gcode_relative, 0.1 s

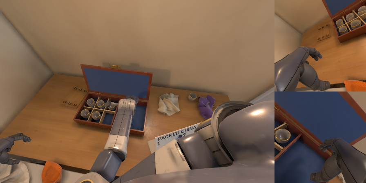R 436 -85 934, 0 0 -100, 92 -40 0, 75, tips 15 2 124, 24 92 126, 6 92 126, -10 41 66, -22 39 60. L 346 453 1002, 0 0 -100, -98 20 0, 72, tips 15 -3 124, 24 -90 126, 7 -91 125, -10 -40 66, -21 -39 59. Base. Head -19 53. Camera 102 -21 1554, 57 -20 -80, -32 -95 0

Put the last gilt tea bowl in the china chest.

T1 G91 G1 X-4.0 Y-19.4 Z1.5 A0.0 B0.0 C-2.1 S77.0
T2 G91 G1 X0.0 Y0.0 Z0.0 A0.0 B0.0 C0.0 S72.4
